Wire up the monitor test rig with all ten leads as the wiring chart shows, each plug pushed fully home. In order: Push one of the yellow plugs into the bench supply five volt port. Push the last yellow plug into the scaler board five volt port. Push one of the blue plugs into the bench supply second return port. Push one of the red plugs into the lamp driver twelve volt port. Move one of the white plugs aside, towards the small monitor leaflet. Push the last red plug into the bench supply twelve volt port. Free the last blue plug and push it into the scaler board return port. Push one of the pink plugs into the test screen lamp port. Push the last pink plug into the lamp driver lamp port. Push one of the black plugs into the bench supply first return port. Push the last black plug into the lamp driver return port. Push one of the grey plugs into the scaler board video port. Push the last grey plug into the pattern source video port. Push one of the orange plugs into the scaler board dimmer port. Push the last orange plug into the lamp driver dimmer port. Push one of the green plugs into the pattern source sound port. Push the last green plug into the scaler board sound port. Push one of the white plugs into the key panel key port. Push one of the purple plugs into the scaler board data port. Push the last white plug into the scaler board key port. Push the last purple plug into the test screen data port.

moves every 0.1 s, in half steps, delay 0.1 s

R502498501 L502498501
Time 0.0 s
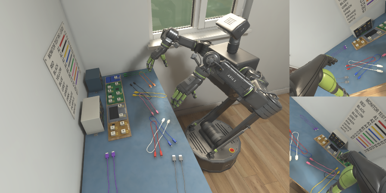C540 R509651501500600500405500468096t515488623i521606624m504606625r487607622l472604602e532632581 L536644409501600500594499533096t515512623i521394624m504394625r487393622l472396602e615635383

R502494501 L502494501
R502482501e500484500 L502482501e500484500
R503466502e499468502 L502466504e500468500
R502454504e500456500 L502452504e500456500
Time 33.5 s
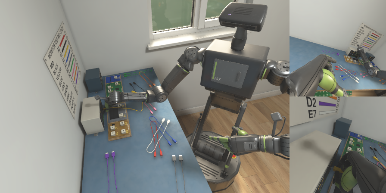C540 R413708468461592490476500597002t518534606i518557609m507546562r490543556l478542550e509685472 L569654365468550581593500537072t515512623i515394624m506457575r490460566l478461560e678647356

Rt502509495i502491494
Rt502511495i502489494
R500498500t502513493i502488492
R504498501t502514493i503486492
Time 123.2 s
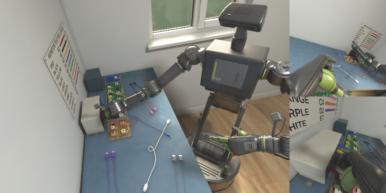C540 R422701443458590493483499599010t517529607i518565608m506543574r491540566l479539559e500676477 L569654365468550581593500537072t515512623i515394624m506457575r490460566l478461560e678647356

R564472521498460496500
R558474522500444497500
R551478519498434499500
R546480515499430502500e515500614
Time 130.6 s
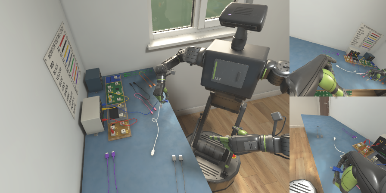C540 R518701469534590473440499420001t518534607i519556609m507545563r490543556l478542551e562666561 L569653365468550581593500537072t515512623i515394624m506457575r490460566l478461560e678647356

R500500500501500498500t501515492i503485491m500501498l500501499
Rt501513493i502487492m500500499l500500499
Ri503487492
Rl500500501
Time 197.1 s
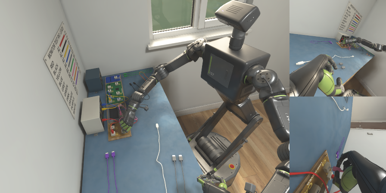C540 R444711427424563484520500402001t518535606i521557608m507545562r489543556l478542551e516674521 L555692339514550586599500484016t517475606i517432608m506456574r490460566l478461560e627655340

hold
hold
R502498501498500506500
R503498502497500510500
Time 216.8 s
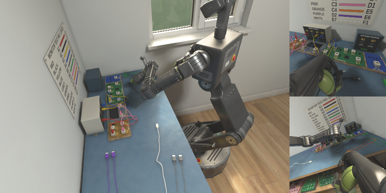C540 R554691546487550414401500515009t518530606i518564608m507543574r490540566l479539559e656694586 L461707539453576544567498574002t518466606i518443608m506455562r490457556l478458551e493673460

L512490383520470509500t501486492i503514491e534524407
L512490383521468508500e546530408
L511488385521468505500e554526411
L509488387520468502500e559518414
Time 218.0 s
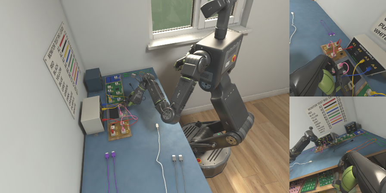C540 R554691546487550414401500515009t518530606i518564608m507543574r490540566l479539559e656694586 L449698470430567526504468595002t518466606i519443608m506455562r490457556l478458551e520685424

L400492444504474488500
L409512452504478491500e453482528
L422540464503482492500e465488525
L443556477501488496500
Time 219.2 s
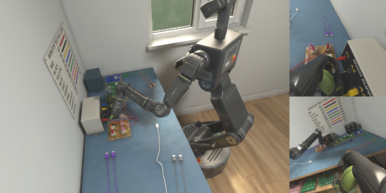C540 R554691546487550414401500515009t518530606i518564608m507543574r490540566l479539559e656694586 L421711456433573513480466592001t517465606i520443608m506455562r490457556l478458551e510683434

Lt502488494i502512493
Lt502487493i503513492
L500496500501502498500t502491496i502509495m500500499r500500499
L497494498503502492500t501493497i501508496
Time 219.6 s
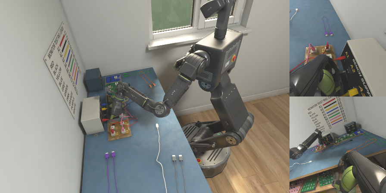C540 R554691546487550414401500515009t518530606i518564608m507543574r490540566l479539559e656694586 L421711456433573513481466592002t517466606i518443609m506455562r490457556l478458551e510683434

L494490498503504485500
L491488499504506481500t501491496i502509495m500500501r500500501
L490488497506506482500t501489495i502511494
L492490497503504485500t502488494i503512493
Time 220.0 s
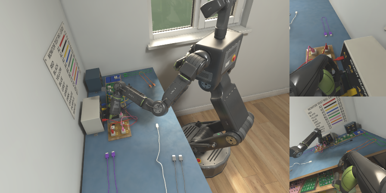C540 R554691546487550414401500515009t518530606i518564608m507543574r490540566l479539559e656694586 L420710456441579516480466592002t517466606i518443609m506455562r490457555l478458550e507680435

L497492498503502490500t502486493i503513492
Lt502485492i503515491
Lt501489494i502511493r500500499
Lt501492496i501508495
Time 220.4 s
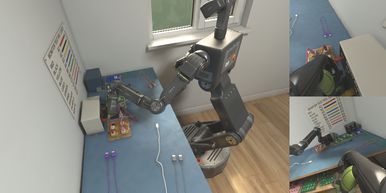C540 R554691546487550414401500515009t518530606i518564608m507543574r490540566l479539559e656694586 L418709455448583519478465591002t517466606i518443609m506455563r490457556l478458551e504678437

Li502508495
hold
hold
hold
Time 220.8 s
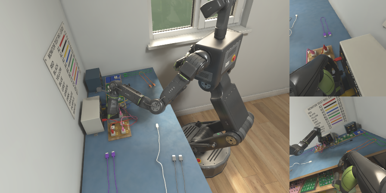C540 R554691546487550414401500515009t518530606i518564608m507543574r490540566l479539559e656694586 L418709455448583519479465591002t517466606i519443609m506455563r490457555l478458550e504678437

hold
L501498498
L500500497
hold
L498498499t501491496i501510495
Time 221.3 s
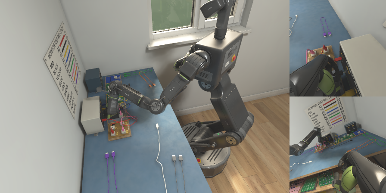C540 R554691546487550414401500515009t518530606i518564608m507543574r490540566l479539559e656694586 L418710455448583519478465591002t517466606i519443609m506455563r490457555l478458550e504678437

L494498498t502489495i502511494
L494498498t502487494i502512493
L496496499t502489495i502511493
Lt501487494i499512493
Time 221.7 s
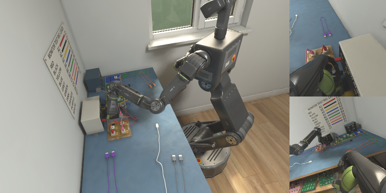C540 R554691546487550414401500515009t518530606i518564608m507543574r490540566l479539559e656694586 L418710455448584519478466591001t517466606i522444609m506455563r490457555l478458550e504678437

L486496492499504502500t502485492i497512492
L487500494t503484491i498513491
Lt503483490i501515489
hold
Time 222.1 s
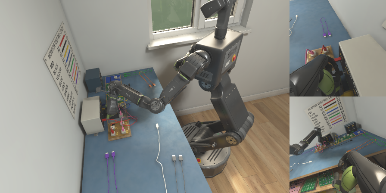C540 R554691546487550414401500515009t518530606i518564608m507543574r490540566l479539559e656694586 L417710455448583518478466592001t515466607i519444609m506455563r490457555l478458550e503678437

Lt504483491i503516489
hold
hold
L498498499
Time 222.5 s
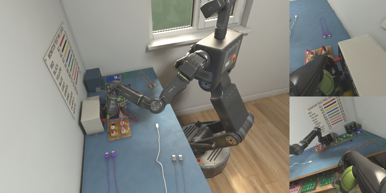C540 R554691546487550414401500515009t518530606i518564608m507543574r490540566l479539559e656694586 L417709455448583519479466592001t515466607i519444609m506455563r490457555l478458550e503678437

hold
L497498498
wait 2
L504498501
L509500501
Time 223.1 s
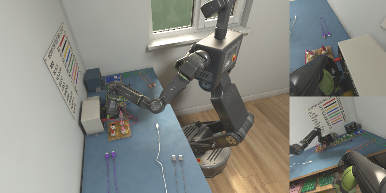C540 R554691546487550414401500515009t518530606i518564608m507543574r490540566l479539559e656694586 L417709454448583519479466592001t515466607i519444609m506455563r490457555l478458550e503678437

L509500501
hold
L506498502
hold
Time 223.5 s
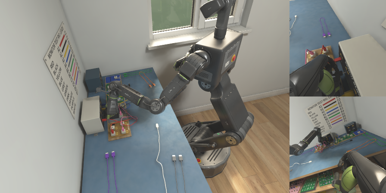C540 R554691546487550414401500515009t518530606i518564608m507543574r490540566l479539559e656694586 L418710455448583519479466592001t515466607i519444610m506455563r490457555l478458550e504678437

hold
L502498497
L502498494
L501498496
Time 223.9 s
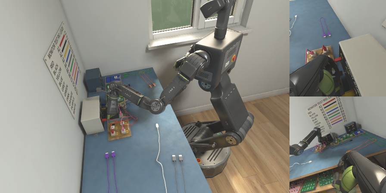C540 R554691546487550414401500515009t518530606i518564608m507543574r490540566l479539559e656694586 L418710454448583519479466592001t515466607i519444610m506455563r490457555l478458550e504678436

L500498497
L497498498
L494498498
hold
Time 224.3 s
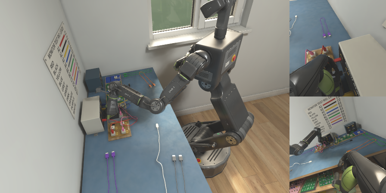C540 R554691546487550414401500515009t518530606i518564608m507543574r490540566l479539559e656694586 L417710454448584518479466592001t515466607i518444610m506455563r490457555l478458550e504678437

hold
hold
L503498500
L507498500
hold
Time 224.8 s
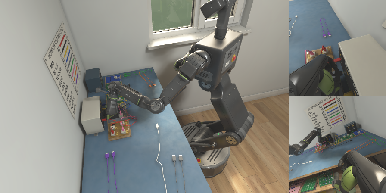C540 R554691546487550414401500515009t518530606i518564608m507543574r490540566l479539559e656694586 L417710454448583518478466592001t515466607i518444610m506455563r490457555l478458550e503678437

hold
hold
L503500500
L501500498
L497500498
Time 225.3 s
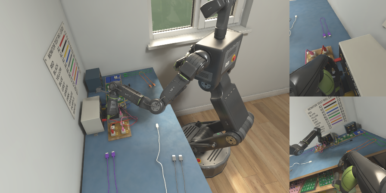C540 R554691546487550414401500515009t518530606i518564608m507543574r490540566l479539559e656694586 L418710454448583519479466592001t515466607i519444610m506455563r490457555l478458550e504678437

L495498497
L497498498
L497498498
hold
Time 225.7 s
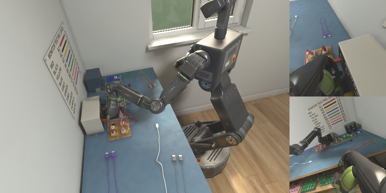C540 R554691546487550414401500515009t518530606i518564608m507543574r490540566l479539559e656694586 L417710454448584518478467592001t515466607i518444610m506455563r490457555l478458550e503678437

hold
L501498498
L506500499
L507500500
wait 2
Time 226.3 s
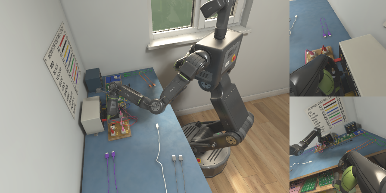C540 R554691546487550414401500515009t518530606i518564608m507543574r490540566l479539559e656694586 L418710454448583518479466592001t515466607i519444610m506455563r490457555l478458550e504678436

L503494500
L503492500
L501492498
L498494499
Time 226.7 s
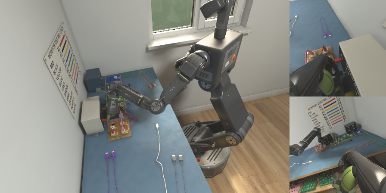C540 R554691546487550414401500515009t518530606i518564608m507543574r490540566l479539559e656694586 L418710454448583519479466592001t515466607i519444610m506455563r490457555l478458550e504678436

L497494498e495492497
L496496499t504485492i503515490
L496496499t504483491i503516489
hold
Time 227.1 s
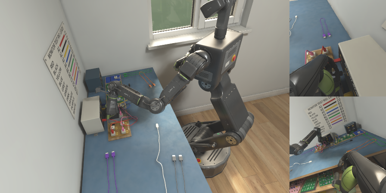C540 R554691546487550414401500515009t518530606i518564608m507543574r490540566l479539559e656694586 L417709454448583518478466592001t515466607i519444610m506455563r490457555l478458550e503677436

Li503516489
L497498498
hold
L504498501
L509498501
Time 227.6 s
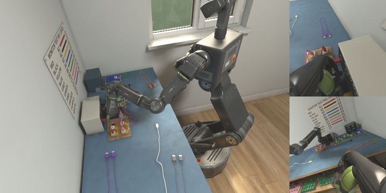C540 R554691546487550414401500515009t518530606i518564608m507543574r490540566l479539559e656694586 L417709454448583518478466592001t515466607i519444610m506455563r490457555l478458550e503677436

L509500501
hold
hold
hold
L504502501
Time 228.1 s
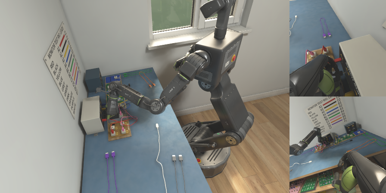C540 R554691546487550414401500515009t518530606i518564608m507543574r490540566l479539559e656694586 L418710454448583519479466592001t516466607i519444610m506455563r490457555l478458550e504677436

L504506501
L503504500
L501502498
L497500498
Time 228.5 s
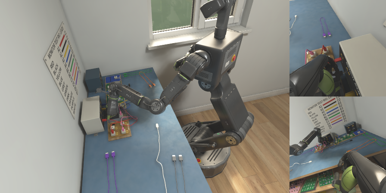C540 R554691546487550414401500515009t518530606i518564608m507543574r490540566l479539559e656694586 L418711454448583519479466592001t516466607i519444610m506455563r490457555l478458550e504678436

L496498499
L496498499
hold
hold
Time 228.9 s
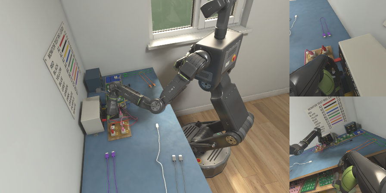C540 R554691546487550414401500515009t518530606i518564608m507543574r490540566l479539559e656694586 L418711454448584518479466592001t516466607i519444610m506455563r490457555l478458550e504677436

L503500500
L507500500
L507500500
hold
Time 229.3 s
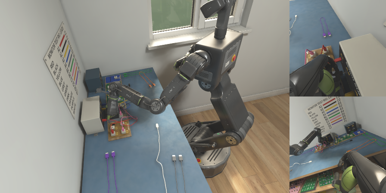C540 R554691546487550414401500515009t518530606i518564608m507543574r490540566l479539559e656694586 L418711454448583518479466592001t516466607i519444610m506455563r490457555l478458550e504678436

hold
L503492500
L503486500
L501486498
L498492499
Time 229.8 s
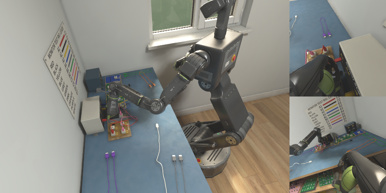C540 R554691546487550414401500515009t518530606i518564608m507543574r490540566l479539559e656694586 L418710454448584519479466592001t516466607i519444610m506455563r490457555l478458550e504678436

L497494498t503487494i502512492
L496496499t502491496i501509495
Lt503490495i502510494
Lt503488494i502512493
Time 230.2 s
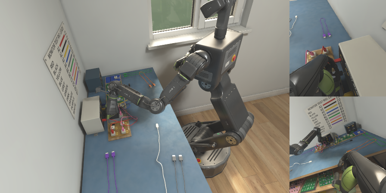C540 R554691546487550414401500515009t518530606i518564608m507543574r490540566l479539559e656694586 L417709454448583519479466592001t516466607i518444610m506455563r490457555l478458550e503677436

Lt503487493i503513491
Lt503485492i502514490
Lt503483491i503516489
L504498501t503483490
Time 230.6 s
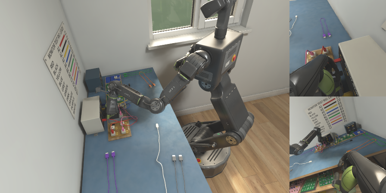C540 R554691546487550414401500515009t518530606i518564608m507543574r490540566l479539559e656694586 L417709454448583519479466592002t516466607i518444609m506455563r490457555l478458550e503677437

L509498501
Lt503485491i503514490
Lt503486493i503513492
Lt503485492i503514491
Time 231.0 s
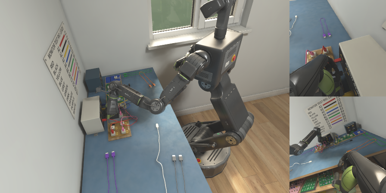C540 R554691546487550414401500515009t518530606i518564608m507543574r490540566l479539559e656694586 L418709454448583519479466592002t516466607i519444609m506455563r490457555l478458550e504678436

Lt502489494i502510493
Lt502487493i502512492
L504500501t502486492i503513491
L503500500t502487493i500512492
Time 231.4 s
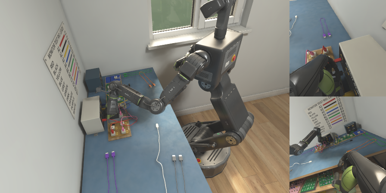C540 R554691546487550414401500515009t518530606i518564608m507543574r490540566l479539559e656694586 L418709454448583519479466592001t517466607i521444609m506455563r490457555l478458550e504678436

L495500497t502486493i498512492
L497500498t503485492i500514491
L490498497t503483491i500515490
L492500497
